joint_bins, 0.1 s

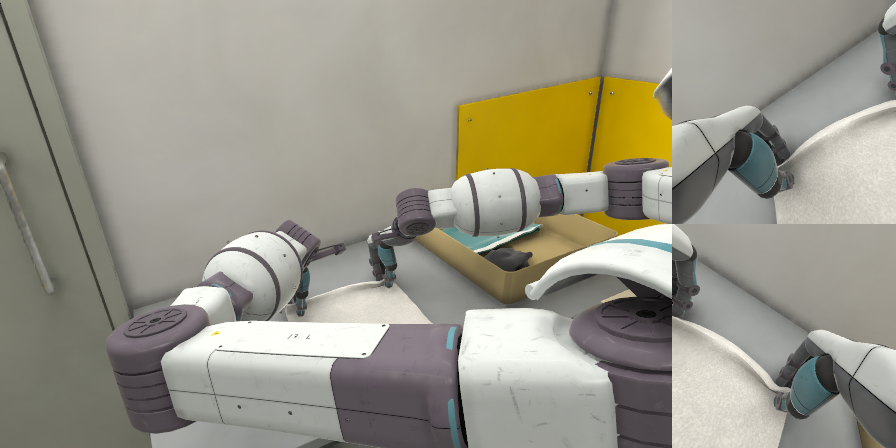R joints 104 26 -87 88 42 -71 71, 857 9 22, -1 1 -100, 100 -2 -1, 11, tips 21 39 154, 30 69 156, 6 72 155. L joints 106 48 -90 91 50 -55 55, 867 247 21, 0 0 -100, -100 1 0, 19, tips 21 -37 153, 29 -78 154, 6 -74 155. Torso joints 406. Base. Camera -85 524 704, 83 -35 -44, -42 -90 -8

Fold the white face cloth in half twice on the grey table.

128 128 128 129 128 128 128 0 128 129 128 128 127 128 128 127 128 128 129 128 129 128 128 129 27 128 127 128 128 129 128 128 129 128 128 128 128 128
